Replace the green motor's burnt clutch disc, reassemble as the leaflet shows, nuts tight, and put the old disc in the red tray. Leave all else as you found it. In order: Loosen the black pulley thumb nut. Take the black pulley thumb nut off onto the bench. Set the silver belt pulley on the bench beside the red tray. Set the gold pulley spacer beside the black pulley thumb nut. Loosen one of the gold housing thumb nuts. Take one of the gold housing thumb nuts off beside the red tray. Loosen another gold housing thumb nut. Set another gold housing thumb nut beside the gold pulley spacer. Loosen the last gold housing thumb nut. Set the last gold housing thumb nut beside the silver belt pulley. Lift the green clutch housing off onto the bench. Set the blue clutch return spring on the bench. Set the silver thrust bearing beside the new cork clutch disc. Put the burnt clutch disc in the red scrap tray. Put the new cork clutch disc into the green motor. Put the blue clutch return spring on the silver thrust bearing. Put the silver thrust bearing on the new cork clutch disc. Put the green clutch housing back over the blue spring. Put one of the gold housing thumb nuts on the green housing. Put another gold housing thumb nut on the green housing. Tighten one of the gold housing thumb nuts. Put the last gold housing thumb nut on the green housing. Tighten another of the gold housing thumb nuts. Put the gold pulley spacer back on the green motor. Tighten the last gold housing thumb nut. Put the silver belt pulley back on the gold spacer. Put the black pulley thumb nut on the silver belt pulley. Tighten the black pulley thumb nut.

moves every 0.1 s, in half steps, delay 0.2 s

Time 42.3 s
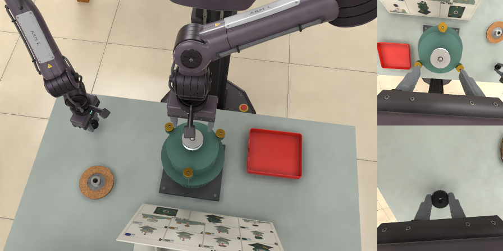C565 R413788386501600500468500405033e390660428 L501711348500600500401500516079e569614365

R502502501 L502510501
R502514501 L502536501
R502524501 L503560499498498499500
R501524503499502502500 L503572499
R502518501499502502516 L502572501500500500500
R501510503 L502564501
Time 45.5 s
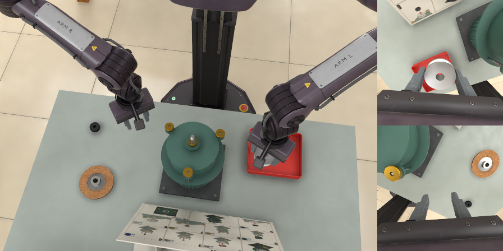C565 R467735362500600500406500465046e407641398 L558747337500600500424500565057e611638371

R582446467500536500500e579440456 L582562490500524500500e535550523
R586456465501536498500e584458459 L582560488498524499500e526538520
R586468465501538498500e587472463 L579560488498526499500e516534516
R584478464500536500500e586490465 L579560488500526500500e513534513
R577486468498530499500e578506469 L579562488500524500500e504530505
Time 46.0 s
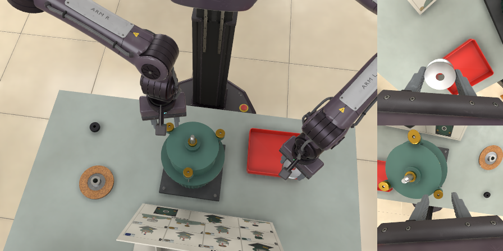C565 R488722353500600500400500497046e430626386 L579763333501600500440500580057e620651377

R547494483498518499500 L579562488498524499500
L576560489498524499500
L558556492500520500500
L537552496500514500500e481540496
L519532499
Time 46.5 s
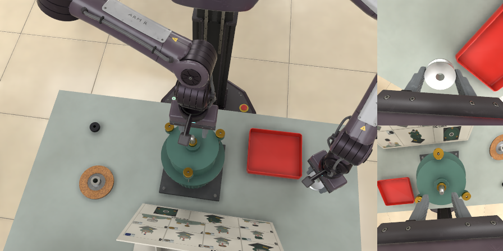C565 R501720347500600500401500515046e440626382 L602783329500600501461499592057e620659378

hold
R501500503
hold
hold
hold
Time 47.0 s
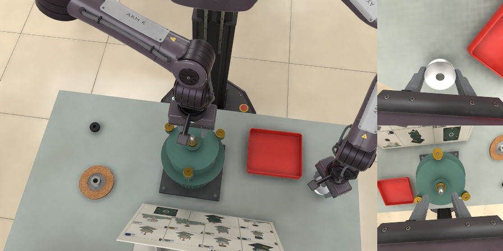C565 R501720347500600500401500515046e440626382 L605788329500600501464500593057e619662378

R495498504
R492498505 L496496502
hold
R496500502
L498496503
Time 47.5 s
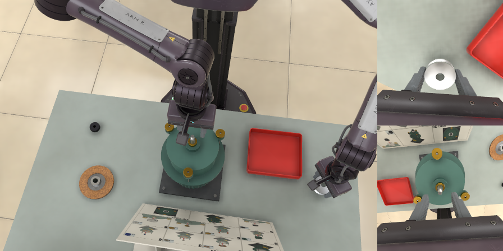C565 R500720347500600500401500515046e439626382 L604788329500600501464500593057e619662378

hold
R498504503 L498498503
R498530503 L498510503
R498558503 L497522501
R499568502 L497524501497500501500
R499564502500500500466 L497522501497500501515
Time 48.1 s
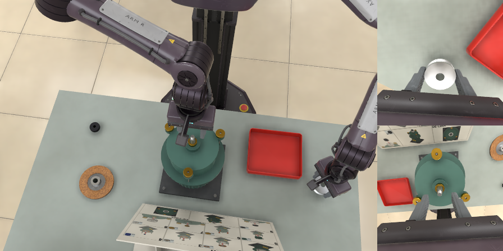C565 R500727347500600500401500515046e440630381 L604790329500600501464500593057e617664377

R500538504 L497514501
R498514503 L498504503
R498500503
hold
hold
